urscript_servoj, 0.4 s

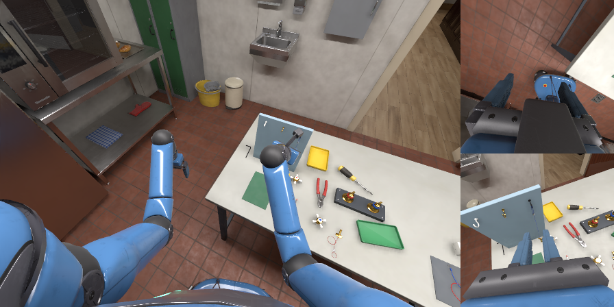R joints -21 16 108 -40 -85 -139, 627 -154 316, 70 -41 -59, -51 -86 0, 24. L joints 14 21 88 0 -109 -14, 545 330 162, 0 0 -100, 0 -100 0, 94. Torso joints 795. Base. Camera 106 12 895, 62 10 -78, 15 -99 0
servoj([-0.3727, 0.2844, 1.8812, -0.6906, -1.4882, -2.4329]) # right
rq_move(189) # right
servoj([0.2412, 0.3736, 1.5356, -0.0001, -1.9093, -0.2412]) # left
rq_move(0) # left
set_torso([0.795])
set_base([0.000, 0.000, 0.0000])

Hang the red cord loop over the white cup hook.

servoj([-0.3592, 0.3017, 1.8355, -0.7231, -1.6985, -2.1581]) # right
set_base([0.000, 0.000, -0.0002])
